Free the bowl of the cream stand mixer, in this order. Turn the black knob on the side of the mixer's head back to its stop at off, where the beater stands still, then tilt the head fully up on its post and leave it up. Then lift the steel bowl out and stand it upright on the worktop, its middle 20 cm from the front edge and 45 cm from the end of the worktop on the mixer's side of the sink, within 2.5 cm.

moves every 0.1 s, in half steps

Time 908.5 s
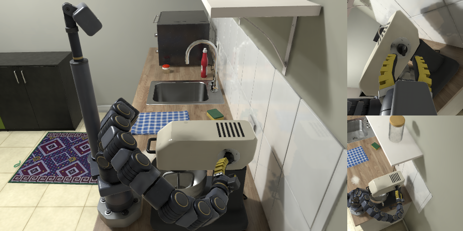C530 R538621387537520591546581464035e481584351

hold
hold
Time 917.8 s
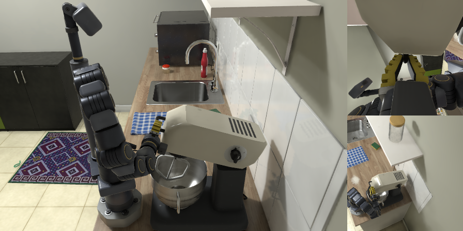C530 R489599413514506599466594499006e464555367

R554426499497516530500e472448549
R560432499495516532500e478456544
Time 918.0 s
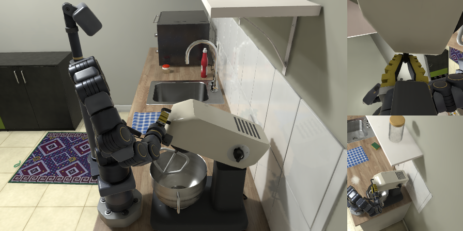C530 R494592413517510598455589499006e461549372

R562434498495516532500e486462537
R567440499494516531500e495468529
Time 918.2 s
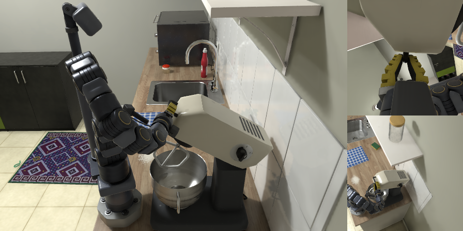C530 R499585413520514597445583500006e459545376

R570442499494516531500e503472522
R572450498492514529500e512478514
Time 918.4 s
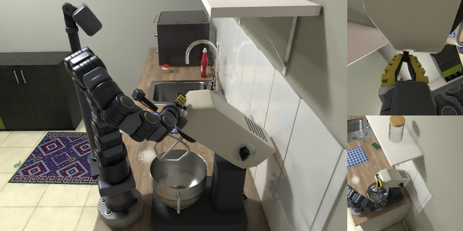C530 R506579413523519596436577500006e459542379

R570458499492512529500e519482508
R560468499493512525500e520488503
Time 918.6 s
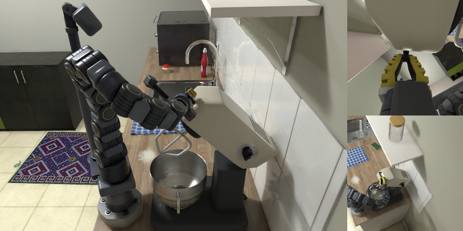C530 R512574413524524594429570500006e461540380

R548478500492510519500e520492500
R536488500494506513500e517496498
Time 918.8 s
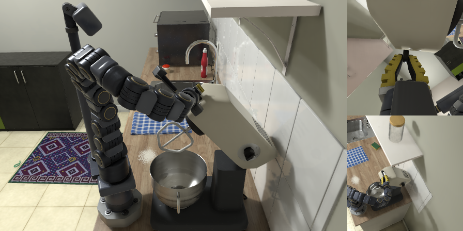C530 R516571413525528593425566500006e462539380

R524494501497504510500e514498498
R517500501
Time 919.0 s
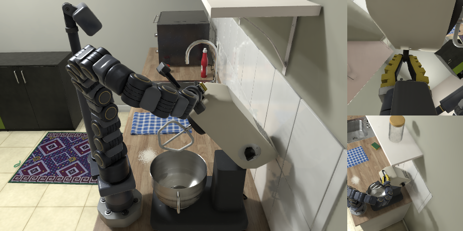C530 R517571413524529593423563500006e464538380

hold
hold
hold
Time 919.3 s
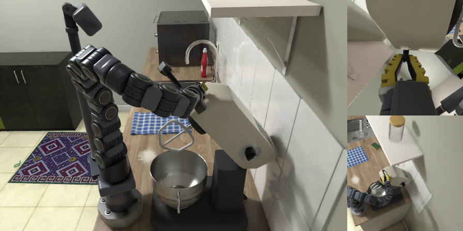C530 R517571413524529593423563500006e464538380

R509502502500502500522
hold
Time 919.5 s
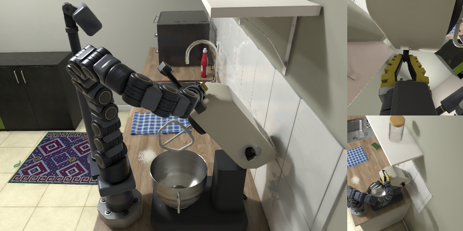C530 R518571413524529593422563500015e464538380

hold
hold
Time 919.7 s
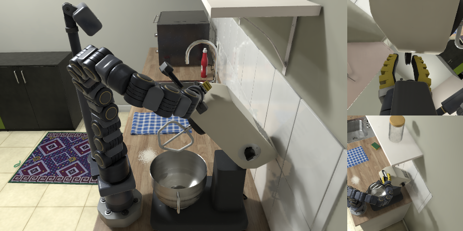C530 R519571413525529592423563501030e465538380

R498498493498502499500
R494496485494502498500
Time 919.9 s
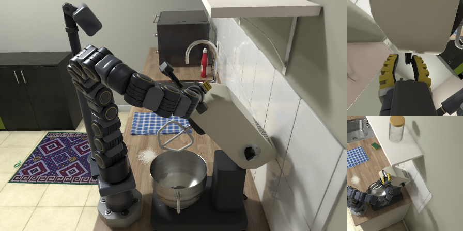C530 R518571412525530592423563501030e464538380

R485490478490500497504e479496491
R475480473482496494500e469494491
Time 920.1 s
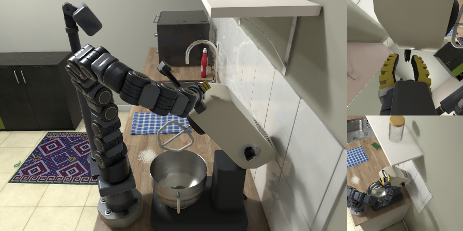C530 R517570410526533591424564499034e462538379

R469472481476490491500e468488498
R465464496473484489500e472484506
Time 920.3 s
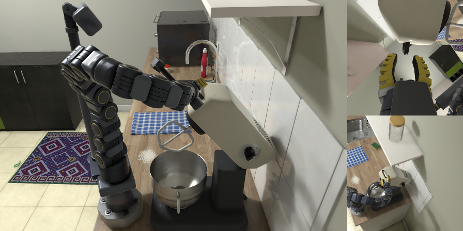C530 R514567407524540588426567490036e459537379

R464458507472480491500e477482510
R464456510472478491500e482478514
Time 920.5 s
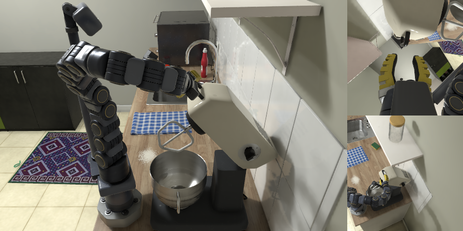C530 R510562408520548585430568478036e456535380

R465462516470478489500e486478517
R471472523469480488500e483484515
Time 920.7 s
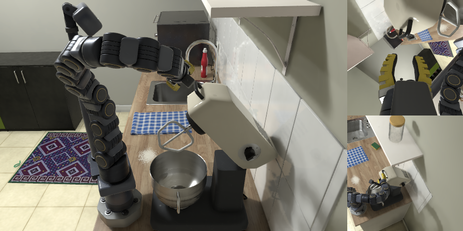C530 R506558409515557581435567465036e454532382

R477484535469484488500e480486522
R486500547468490485500
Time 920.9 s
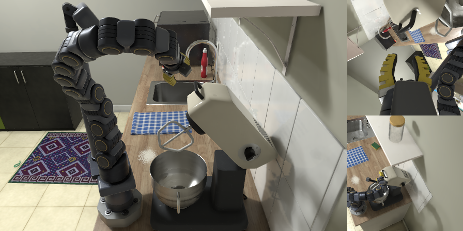C530 R503556413513565575440565453036e452531384

R497516559467498484500
R505526565466502481500
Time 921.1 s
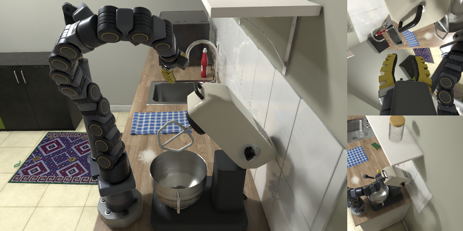C530 R503557419517573566445562445036e449528391

R507534569468504482500
R507536569468506482500
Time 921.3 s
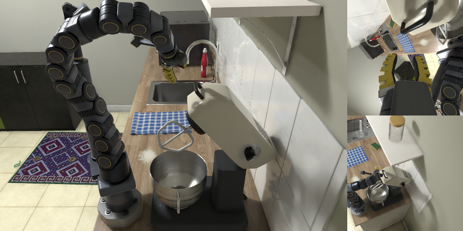C530 R504561426523579556449559438036e445527399

R508538570467506484500
R508538570465504483500
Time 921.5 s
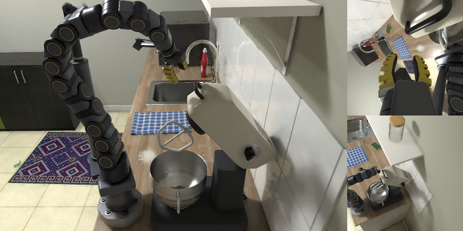C530 R505565434529584546451554432036e443526409

R506530553474502487500e484506559
R503514525488502493500e494504501
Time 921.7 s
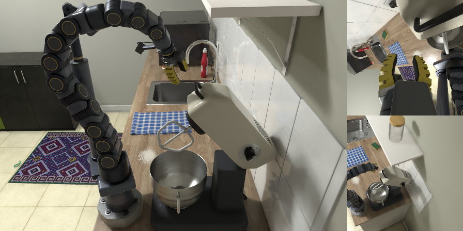C530 R505569440534587536453549427036e441527417

R499504507e501502470
Re506502464
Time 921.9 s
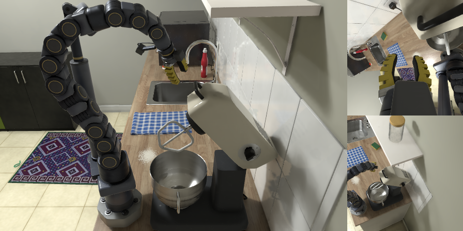C530 R505569441535587535453548426036e441527414

R499504504499500502500e508502471
R503522525485500496500e509502512
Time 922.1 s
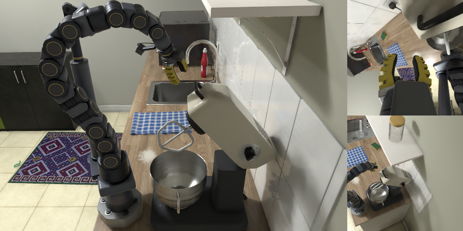C530 R505569441535587534453548426036e442527411

R507538543473500492500e506504548
R505528532481500492500e509504527
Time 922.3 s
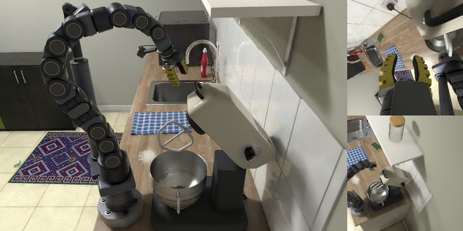C530 R506573445538589526454542422036e443527416

R500510513492500497500e514502486
Re520500465
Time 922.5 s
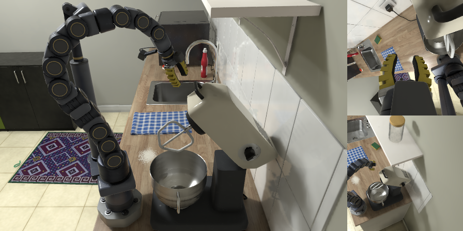C530 R506575447539589523455540420036e444528415

Re522502462
R500502500500500500503e526502464
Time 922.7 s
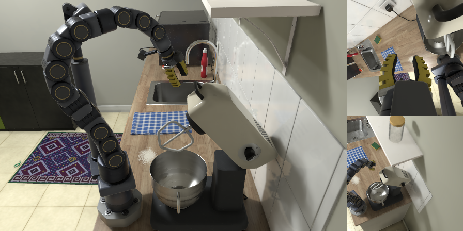C530 R506575447539589523455540420036e446528410

R504522514490498500500e523502503
R511550529474498497500e520504556
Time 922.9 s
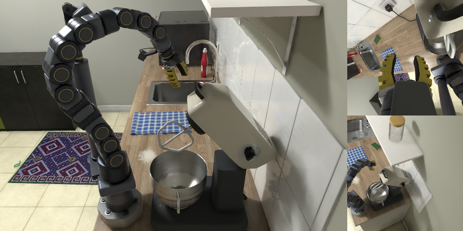C530 R507576448539590521455538419040e449528409

R507548526474498497500e515504558
R501524511e514504518
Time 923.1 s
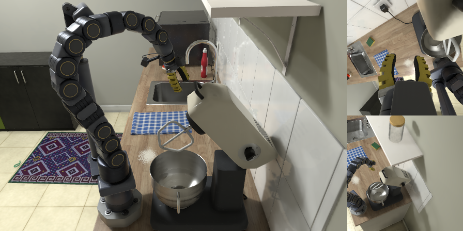C530 R508582451540591511456530415040e451528417

Re514502488
R503522502493498502500
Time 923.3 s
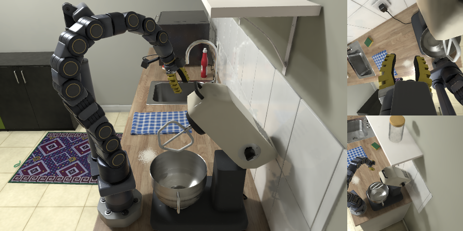C530 R508583452540591511456529415040e452529415

R508560509478494503500e531510542
R515590510467490507503e546518564
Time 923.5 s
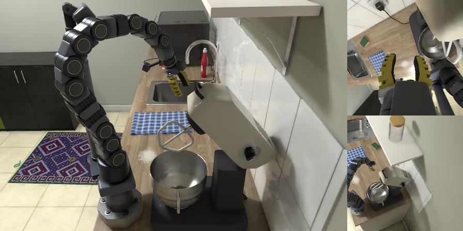C530 R509589452539592504458522412040e455530419

R516604505466490511500e557526573
R516608500466488514500e562532574
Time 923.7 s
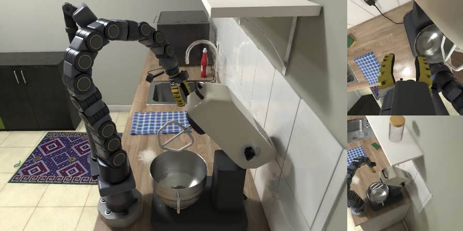C530 R511600453535593494461509409045e461532427

R515608497468488515500e566538575
R512608494469490514500e562546579
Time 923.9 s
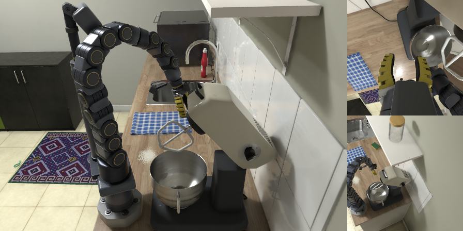C530 R513611453531594484465495407045e468536436

R503610490466494514500
R494600485469496514500
